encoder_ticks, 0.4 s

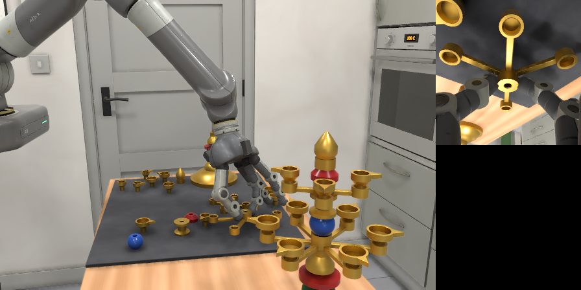R joints 12 49 0 89 -37 35 -33, 713 -209 62, 19 -28 -94, 82 57 0, 22, tips 0 -24 176, 30 103 174, 0 21 178, -30 94 176. Torso joints 840. Base. Camera 616 -1077 438, 4 97 -25, 100 -5 -2
2190,2609,2050,3056,1628,2446,1671,22,0,-24,176,30,103,174,0,21,178,-30,94,176,840,0,0,2048

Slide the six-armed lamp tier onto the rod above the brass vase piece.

2187,2503,2093,3125,1620,2473,1592,7,0,-12,172,30,108,170,0,5,172,-30,94,176,840,0,0,2048
